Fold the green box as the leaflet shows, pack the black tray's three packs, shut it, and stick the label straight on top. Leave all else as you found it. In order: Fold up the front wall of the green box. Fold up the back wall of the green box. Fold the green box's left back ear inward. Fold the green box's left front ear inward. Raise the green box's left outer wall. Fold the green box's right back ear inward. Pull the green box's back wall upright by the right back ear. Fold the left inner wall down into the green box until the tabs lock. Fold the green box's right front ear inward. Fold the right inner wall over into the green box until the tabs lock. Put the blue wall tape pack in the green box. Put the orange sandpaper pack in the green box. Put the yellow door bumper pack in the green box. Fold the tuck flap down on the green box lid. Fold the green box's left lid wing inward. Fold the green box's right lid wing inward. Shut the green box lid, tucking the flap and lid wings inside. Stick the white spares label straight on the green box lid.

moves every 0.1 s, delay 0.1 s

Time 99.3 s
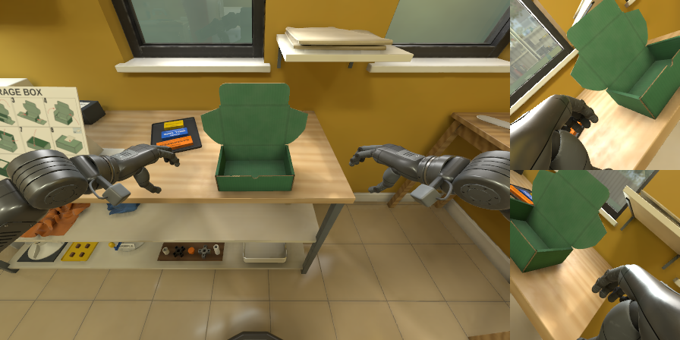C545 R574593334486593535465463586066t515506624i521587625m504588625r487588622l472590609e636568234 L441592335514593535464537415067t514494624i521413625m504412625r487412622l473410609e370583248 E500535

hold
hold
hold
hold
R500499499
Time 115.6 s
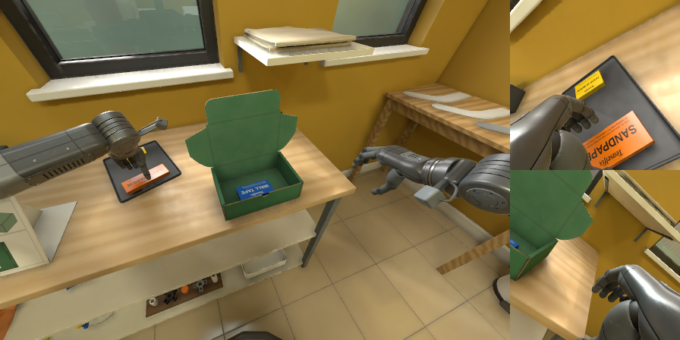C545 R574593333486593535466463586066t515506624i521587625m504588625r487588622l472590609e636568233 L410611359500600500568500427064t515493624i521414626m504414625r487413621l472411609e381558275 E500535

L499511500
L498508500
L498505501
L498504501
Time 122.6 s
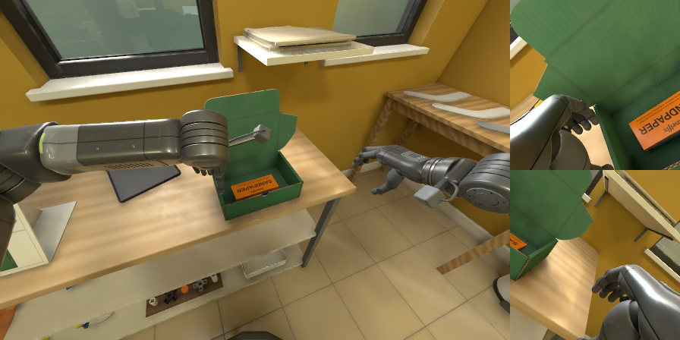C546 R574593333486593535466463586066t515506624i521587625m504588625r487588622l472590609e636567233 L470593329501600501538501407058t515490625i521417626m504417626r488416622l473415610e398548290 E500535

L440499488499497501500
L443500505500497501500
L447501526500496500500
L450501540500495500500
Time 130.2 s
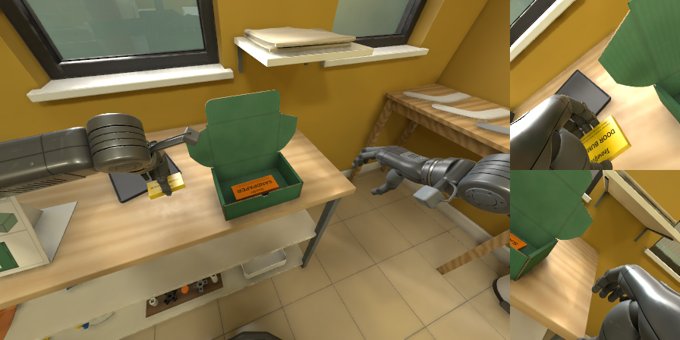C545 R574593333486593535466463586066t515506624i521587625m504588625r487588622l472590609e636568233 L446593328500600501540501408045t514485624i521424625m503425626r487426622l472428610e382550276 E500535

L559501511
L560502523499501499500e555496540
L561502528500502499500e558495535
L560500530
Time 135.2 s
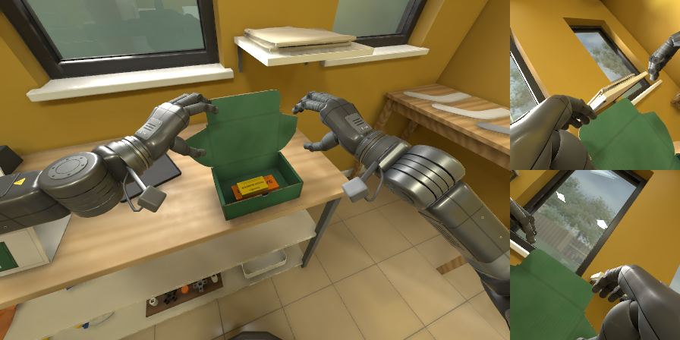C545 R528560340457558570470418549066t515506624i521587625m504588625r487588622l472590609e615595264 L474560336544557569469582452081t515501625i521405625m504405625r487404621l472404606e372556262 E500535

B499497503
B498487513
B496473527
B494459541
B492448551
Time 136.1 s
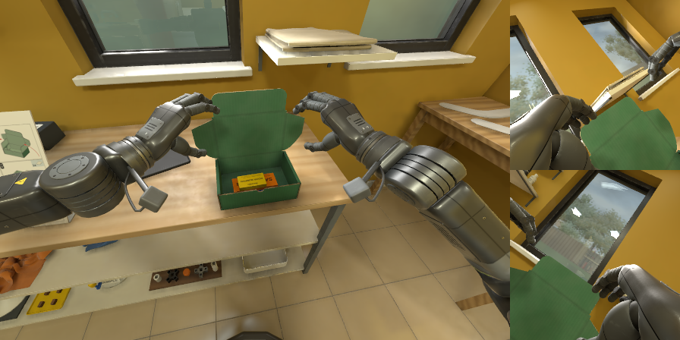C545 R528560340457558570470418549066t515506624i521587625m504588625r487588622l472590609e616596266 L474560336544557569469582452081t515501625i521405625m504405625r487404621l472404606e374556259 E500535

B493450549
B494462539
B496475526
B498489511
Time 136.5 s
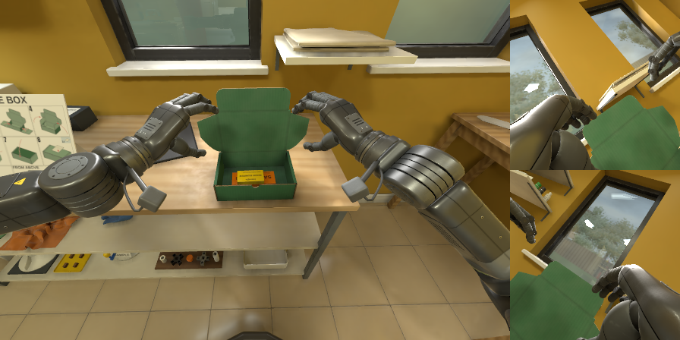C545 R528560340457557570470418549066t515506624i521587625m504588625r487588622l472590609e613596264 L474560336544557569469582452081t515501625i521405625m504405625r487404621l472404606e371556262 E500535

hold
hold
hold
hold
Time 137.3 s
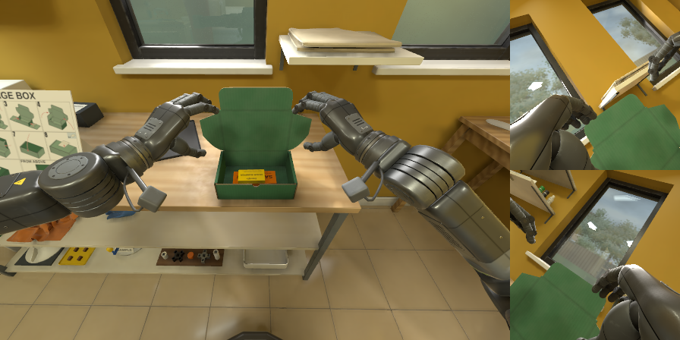C545 R528560340457558570470418549066t515506624i521587625m504588625r487588622l472590609e615595264 L474560336544557569469582452081t515501625i521405625m504405625r487404621l472404606e372556262 E500535

Li500499500m500501500
Lt500503500i499496500m500512499r500508500l500502501
Lt500506499i497493499m500539482r500529493l502520504
Lt500509499i495491499m501545464r502550471l506548493
Lt500508498i495493498m502536457r503546450l507556467
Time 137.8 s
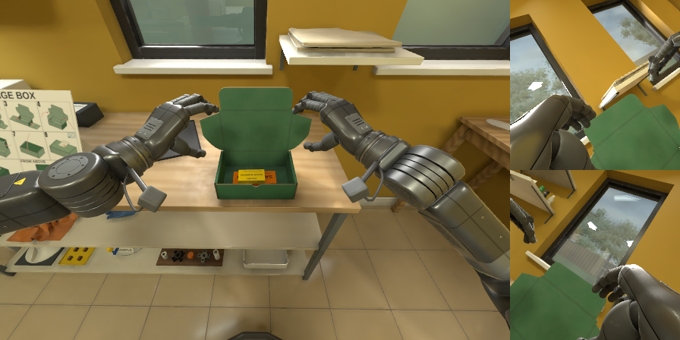C545 R528560340457558570470418549066t515506624i521587625m504588625r487588622l472590609e615595264 L474560336544557569469582452075t515505624i519400625m504432616r487423618l473415610e372556262 E500535

Li497496499m502515470r502526457l504536451
Lr501507476l501510463
Lt500501500m500502493l500498482
Lm500500495r501500498
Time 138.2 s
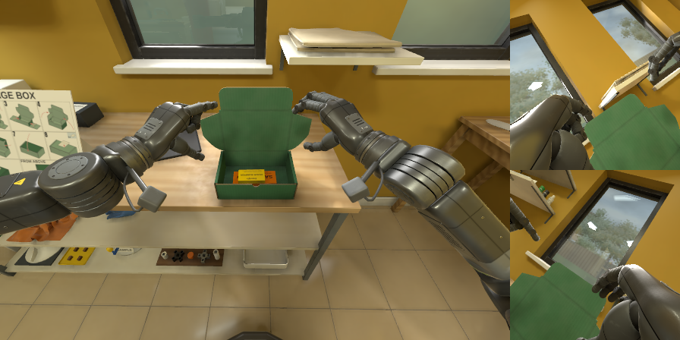C545 R528560340457558570470418549066t515506624i521587625m504588625r487588622l472590609e615595264 L474560336544557569469582452072t515512623i515394624m506456579r490460571l478462564e372556262 E500535

Ri500501500m500499500 Lr500500498l500499497
Rt500496501i499506501m500489498r500493499l500499500 Lr500500498l500500498
Rt500489500i496511500m500467481r501472490l503481501 Lr500500498
Rt500484499i495512499m501460462r502454466l506456488 Lr500500498
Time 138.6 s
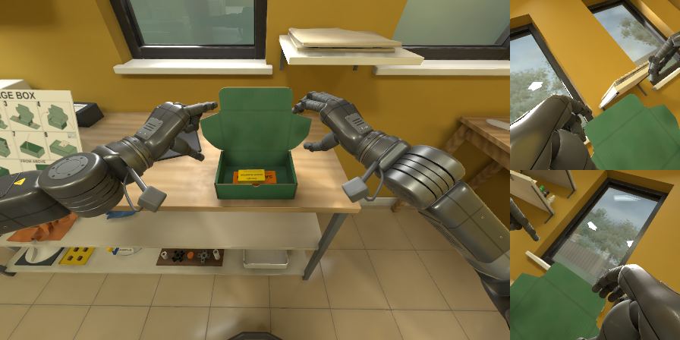C545 R528560340457558570470418549067t515505624i521589626m504585625r487587622l472589609e615595264 L474560336544557569469582452073t515513623i515394624m506456574r490460569l478461560e372556262 E500535

Rt500486498i495511498m502469457r502461452l507452464
Ri498508498r502480460l503470452
Rl501493464 Lr500499499
Rm500499494l500501485
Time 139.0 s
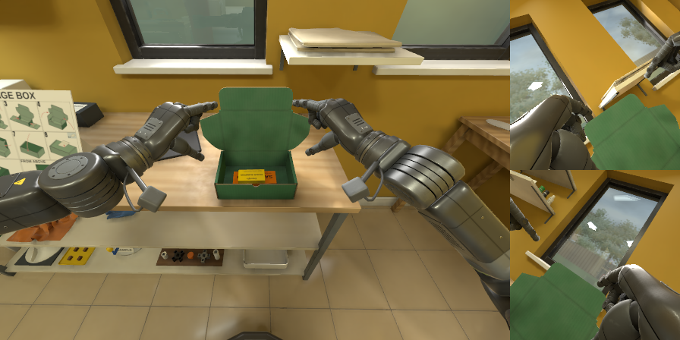C545 R528560340457558570470418549070t515489623i515604624m506544581r490540576l479537577e615595264 L474560336544557569469582452073t515512623i515394624m506456574r490460567l478461559e372556262 E500535

Rm500500495r500500495l501500495
Rr500501495l500500497 Le501505501
Rr500500498l500500498 Le501513501
Rr500500498 Le502520502
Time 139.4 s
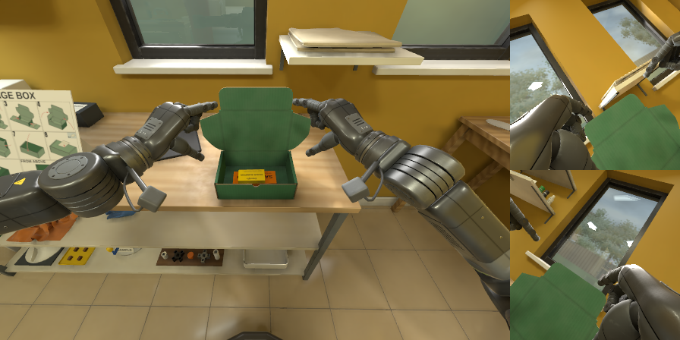C545 R528560340457558570470418549071t515488623i515606624m506543574r490540568l479538561e615595264 L474560336544557569469582452073t515512623i515394624m506456574r490460566l478461559e372556262 E500535

Rr500500499 Le502523502
Le503524502
Le504525502
Le505526502
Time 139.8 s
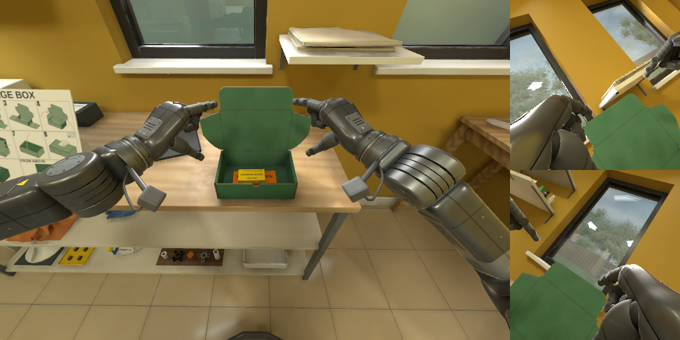C546 R528560340457558570470418549071t515488623i515606624m506543574r490540566l479539560e615595264 L474560336544557569469582452073t515512623i515394624m506456574r490460566l478461559e373567262 E500535

Le506527502
Le508528502
Le509529502
Le511531503
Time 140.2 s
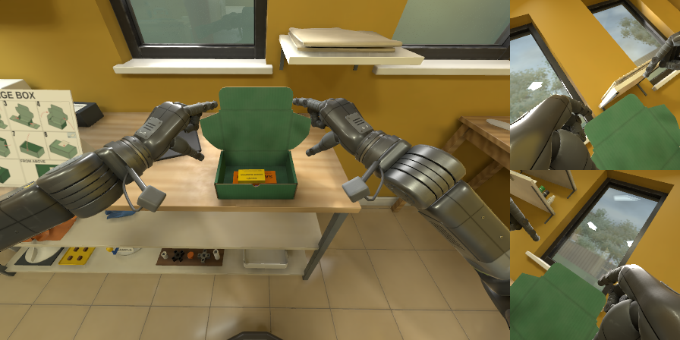C545 R528560339457558570470418549071t515488623i515606624m506543574r490540566l479539560e615595264 L474560336544557569469582452073t515512623i515394624m506456574r490460566l478461559e375575263 E500535

Le514532503
Le516533503
Le519535503
Le519530503
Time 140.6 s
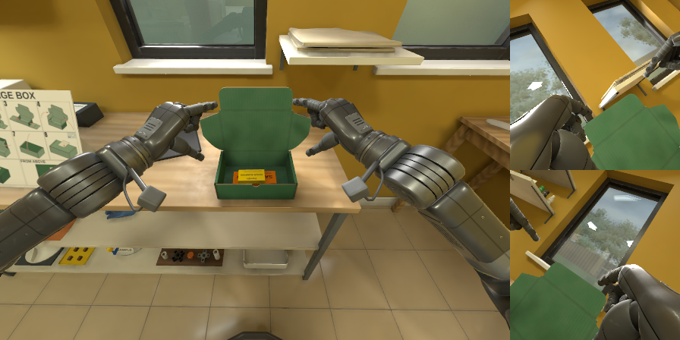C545 R528560340457558570470418549071t515488623i515606624m506543574r490540566l479539560e615596264 L474560336544557569469582452073t515512623i515394624m506456574r490460566l478461559e382591264 E500535

hold
hold
hold
hold
hold
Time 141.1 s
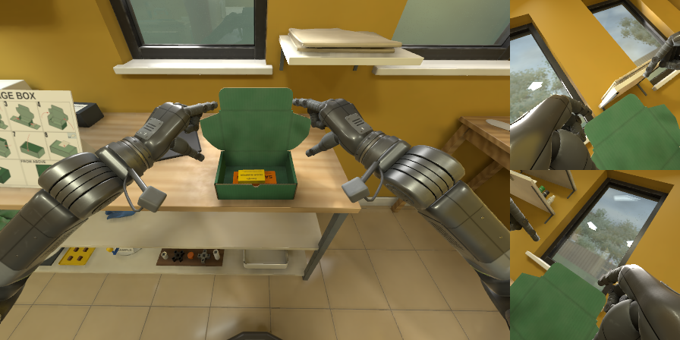C545 R528560340457558570470418549071t515488623i515606624m506543574r490540566l479539560e615596264 L474560336544557569469582452073t515512623i515394624m506456574r490460566l478461559e385595265 E500535

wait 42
R497496525503500502500t500507502i499492502 L504496525502500499500t500497501i500503501
R493493550505500503500t500508502i499490503l500500499 L507494551505500497500t500495501i500505501
R491493566506500504500t500513503i500486503m500500498r500500498l500501498 L509494568506500496500i500504501
R491494564506500504500t500502500i500498500m500500501r500501500l500501500 L509494567506500496500t500496501i500505501
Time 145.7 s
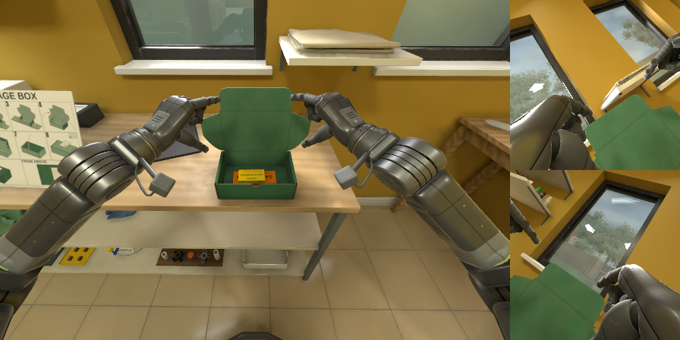C545 R526558353456554572472416546061t515494625i515598626m506543574r490540566l479539559e608596272 L476558349546554571471584455067t515509624i515398625m506456574r490460566l478461559e392597272 E500535

R490496555506500503500t500505501i500495501m500500499r500500499l500500499 L509495560505500497500t500496501i500505501
R490500543504500502500t500510501i500490501m500500497r500500497l500500498 L510498550504499498500t500491502i500511502m500500498r500500498l501500499
R492506529t500498499i500503499m500500501r500500501l500500501 L509505536503499499500t500498501i500503501m500501500r500500499l501500500
R494512516m500500502 L508510522t500493501i500507501m500500498r500500498l500500499
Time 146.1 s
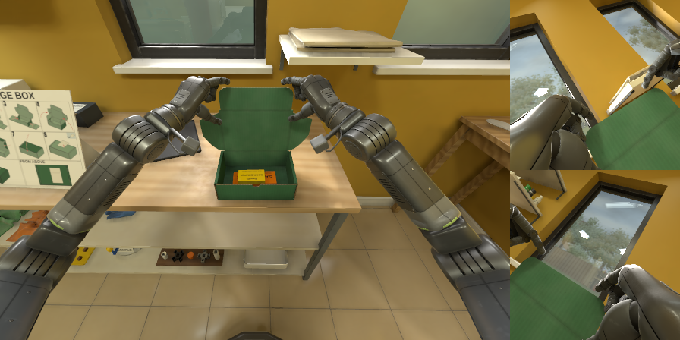C546 R523558373454548575475412541048t515503626i515588627m506543572r490540564l478539558e599595280 L480557372547548574475588460056t515502625i515406626m506456573r490460566l479461559e402595281 E500535

R497512500r500500502l500500502 L504512506t500489501i500510501m500500497r500500497l500500497
R499509489r500500501 L502511494t500485501i500514501m500500497l501500497
R500506482 L500508484m500500497r500500497l501499497
R500507480 L500510481t500512498i500490498m500500502r500500502l500500502
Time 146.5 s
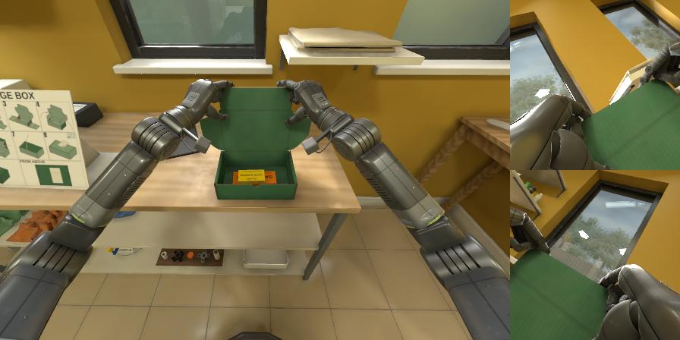C546 R522562374454547575475412540059t515496624i515597625m506543575r490540566l478539560e598598278 L482561375547546575475589461045t515493627i515410627m506456571r490460563l479461557e404598281 E500535

R500509480 L500512480i501489498m500500503r500500502l500500502
R500510481498500499500 L500514481497500501500i501490498r500499503l500501502
R500512481497500498500i501495502 L500513481497500502500m500500504r500500502l500500502
R500514482495500497500i501491503 L500514482495500503500
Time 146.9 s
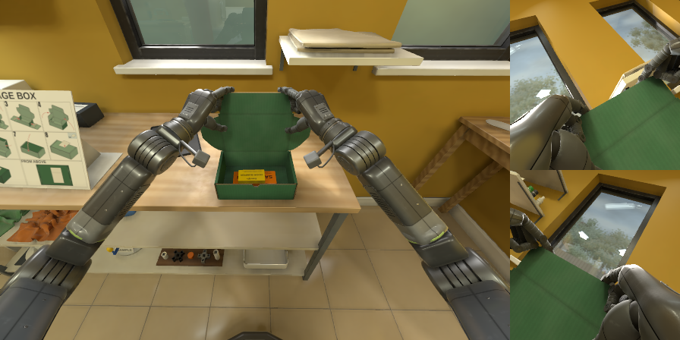C545 R522565367454547575475412540063t515496624i514605623m506543575r490540566l478539560e599603274 L482564367547547575475588461062t515503625i515396624m506456573r490460564l479461558e402603277 E500535

R500517484494500496500i501488504 L500516484494500504500i501507502
R500521488492500495500i501484505 L499519487493500504500i501511504
R501525493490500494500i501481505 L499522491491500505500i501514505
R501525497489500493500i501481505 L499522494490501507500i500515505m500499500
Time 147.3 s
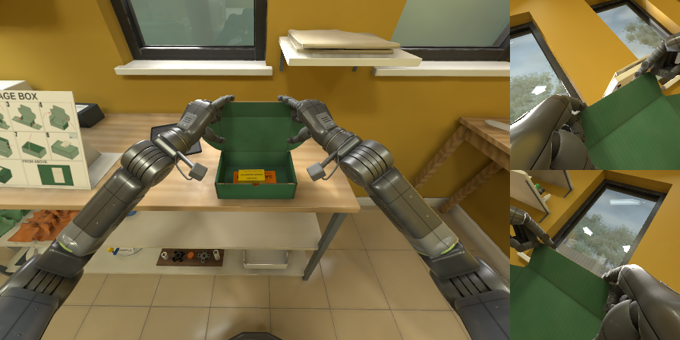C545 R522570359456554571471416546063t515496624i515604624m506543574r490540566l478539560e603604271 L481570360545554571471584455064t515504625i515394623m506457576r490460566l479461559e399604273 E500535

R502516500489496489500i500486502 L498514497489503510500i500512503
R504510502489492484500i500487502 L497509500489507514500
R508500505490486479500 L494500504490513519500i500506501m500500499
R510494507490482476500i500495500 L490494507491518524500i500504500
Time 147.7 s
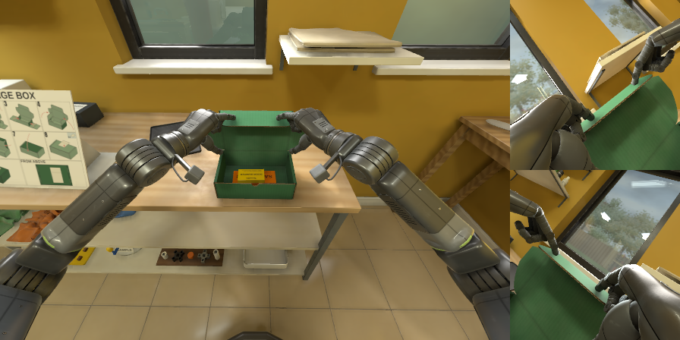C545 R523576358461568562458427554057t515495624i515593627m506543574r490540566l478539560e608595272 L480576358540567562459574446059t515505625i515405627m506456576r490460566l479461559e394596274 E500535

R512489509491479473500i500497500 L488488508491521526500i500502499
R511488508492477472500i500499500 L489487508492523527500i500501499
R509488507496476473500i499500500 L493487507495524527500i500500499
R506488508500475474500i499500500 L496487507500525527500i500499500
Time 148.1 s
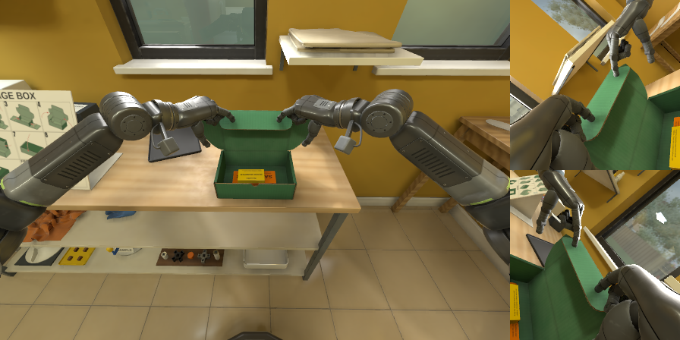C545 R527574361474586544424454545057t515495624i516592626m506543574r490540566l478539560e611572280 L476574361528585544425548455059t515505625i515407626m506456575r490460566l479461559e390572282 E500535

R503489509505475475500i499500500 L498488508505526526500i500499500
R502489510509474476500i500500501 L498489509508526524500i500498500
R501490510512474478500i500501500 L499490510511527522500
R501493510513473482500 L499492510513527518500i500498500
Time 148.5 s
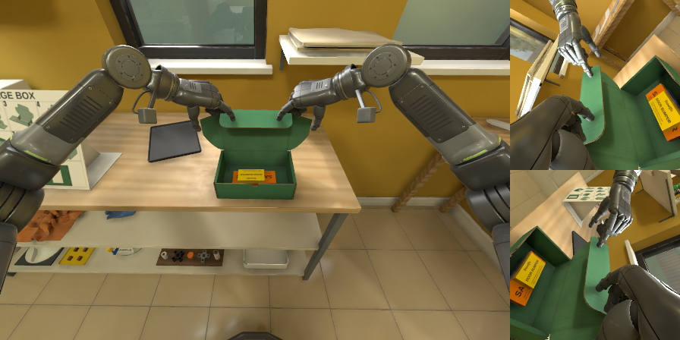C546 R530569365491590543401487508059t515495624i514595627m506543574r490540566l478539560e599560290 L473569365509590542401514492060t515505625i515404625m506456575r490460566l479461559e402560292 E500535

R501496511515472490500i501501499 L500496510515528510500
R501499511516471499500i501501499 L499499511517530502500i500499500
R501503511515473506500 L499503511515528494500i500499500
R500505510512475511500i501501500 L500504511513526489500
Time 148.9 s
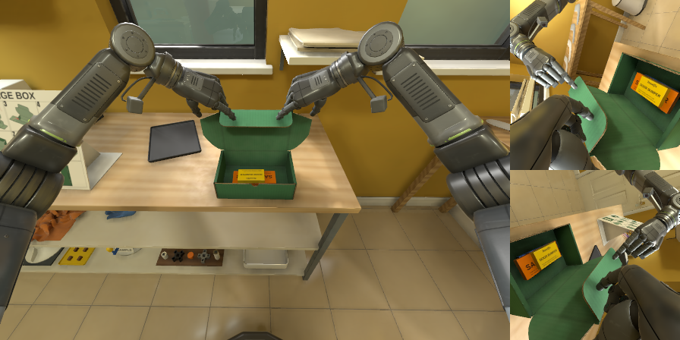C546 R530568370480581556405499468060t515495624i515597625m506543574r490540566l478539560e593562294 L474567370520581556405501533061t515505625i515402625m506456575r490460566l479461559e407561295 E500535

R500507508506481516500 L500507508507519484500
R500509506501487520500 L500509506501513481500
R500509504498493518500 L499509503498508482500
R500507502497496513500 L500507502497505486500
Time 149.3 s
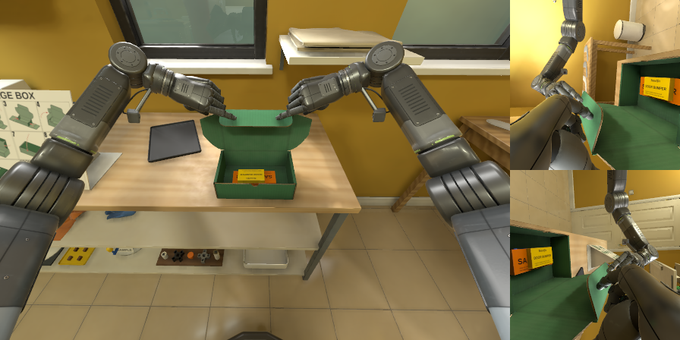C546 R529570372450568553418481446060t515495624i515598625m506543574r490540566l478539560e589569295 L475570373551568552418518555061t515505625i515401625m506456575r490460566l479461559e412569296 E500535

R500504500498498507500
L500501499499500498500
hold
Li501502501
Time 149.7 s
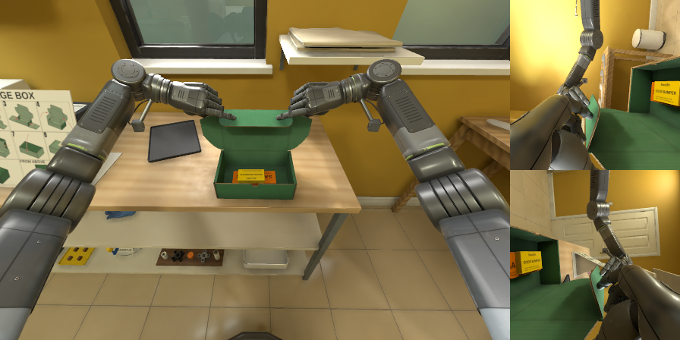C546 R528571373442564550422472444060t515495624i515598625m506543574r490540566l478539560e588570295 L475571373559564549422527557061t515505625i515401625m506456575r490460566l479461559e412571296 E500535

Lt500499500
R500500498500504499500t500506500i500494500 L500499499500497501500t500496500i501506501
R500499495498510499500t500512500i500488500e517506491 L500499497499493501500t500490500i500511500
R500499492497514499500t500513500i500487500 L500499494497488501500t500489500i500511500
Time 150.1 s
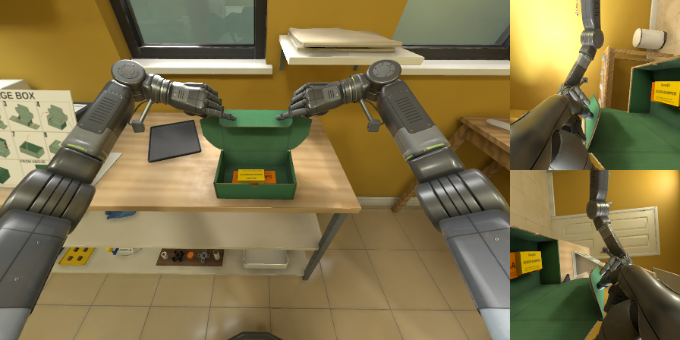C546 R528571373443565550421473445059t515496624i515598625m506543574r490540566l478539560e589571294 L475571373558565550422527556060t515504625i515402626m506456575r490460566l479461559e412571296 E500535

R500499490496516499500t500512500i500486500 L500499492496486501500t500489500i500511500e479506489
R499499490496515499500t501498500i500486500 L501499492495486501500t500489500i500512500
R498499492495514500500i501486500 L502499493495487500500t500503500i500512500
R497499493495512501500i501486500 L503499493495488499500i501512500
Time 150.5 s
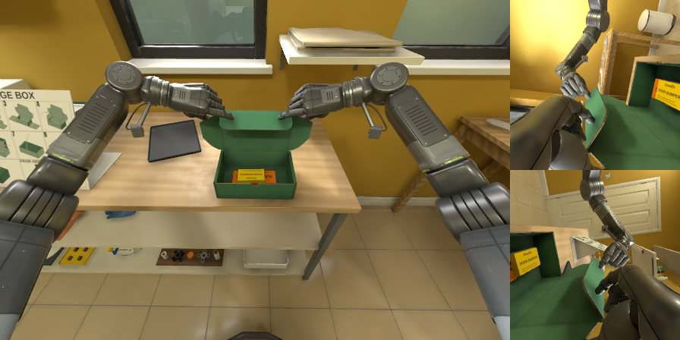C546 R528571369456569558411471465044t512505624i514585625m506543574r490540566l478539560e599574288 L475571371547569556412529538041t514491625i514413625m506456575r490460566l479461559e403573291 E500535

R497500494495511502500t503506500i501497500 L503500494495490498500i500512500
R498500495495510502500t504514500i501492500m500500497r500500498l501500498 L503500495496491498500t502497500i500502500m500500499
R497500496495509503500t504521500i502487499r500500497 L503500496496492498500t503489500i501507499m500500497r500500498l500500499
R496500496496507503500t503519500i501486499m500500497l501500497 L503500496496493497500t503482500i502512499r500500497l501500497
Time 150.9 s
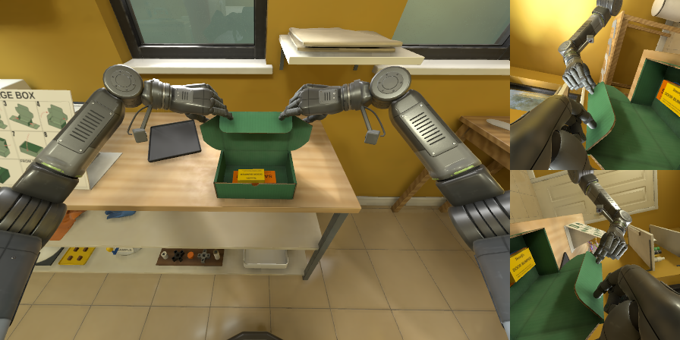C546 R528571368462571559408467480039t513508624i515580625m506543573r490540565l479539559e602575286 L476571369541571557409533524043t512496624i515421625m506456574r490460566l479461559e399574289 E500535

R496500497497506503500t503519498i502483497m500500497r500500497 L504500497496494496500t503482499i502514498m500500497
R496500497497505504500t503518497i501484497m500500497r500500497l501500498 L504500497497495496500t503480498i502516497m500500497r500500497l501499497
R495500498497503504500t503518497i501486497m501500497r500500497l501500498 L504500497497497496500t503481497i501514497m500500497r500500497l501499497
R495499498498502505500t503517497i501489498m501500497r500500497l500500498 L505499497497498496500t503481498i501512498m500500497
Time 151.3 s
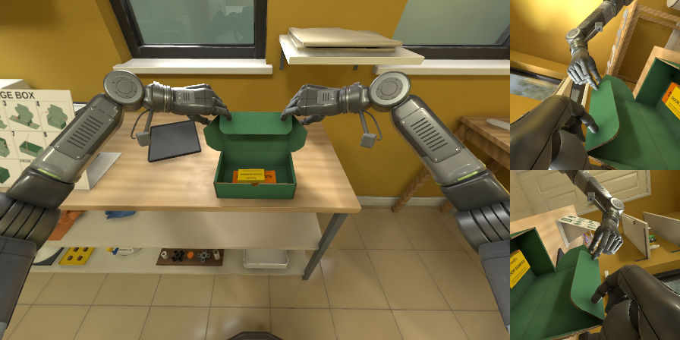C546 R527571367463572558408462489023t514517624i516568624m506543570r490540562l479539556e604576285 L477571368540572557409538516029t513487624i516431624m506456571r490460563l479461556e398575288 E500535

R495499498498502505500t502516497i501490498m500500497r500500497l500500498 L505499498498499495500t502483497i500510498m500500497r500500497l500500498
R496499498499501505500t502513498m500500497l500500498 L505499498499499495500t502484497i501509498m500500497l500500498
R496499498499500506500t501508499i500498500m500500497r500501497l500501498 L504499499499500494500t501488498i500505499m500500497r500499497l500500498
R496499499499499506500t501502500i500503501m500501498r499501498 L503499499499500494500t501496500i500499501m500500497l500499498
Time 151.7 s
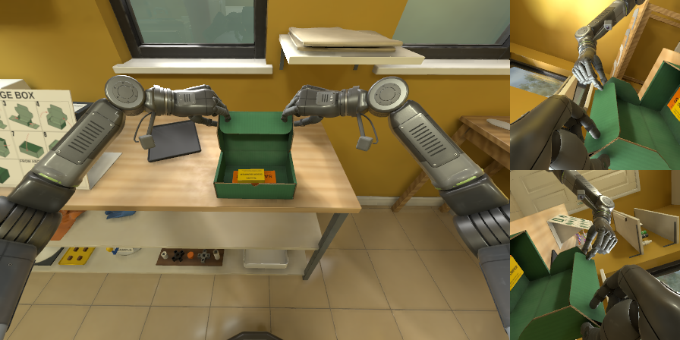C546 R525571366459571557411455492010t515526623i517559622m507543565r491540559l479540553e604578284 L478571367544571555412545512013t515476623i517441622m506456566r490460559l479460553e398578287 E500535

R496500499499499505500t501502500i499505502l500501499 L504499499500501495500i499497502m500499498
Rt502498501i499512503m500500510r500500508l500499507 L504499498500501497500t501498500i499495502m500499500r499498500l500499500
Rt503497501i499511502 Lt502498500i499495501m500500502r499499501l500500501
R497500499i499508501r500500507 Lt502498500i499496501m500501503r500500502l500500502
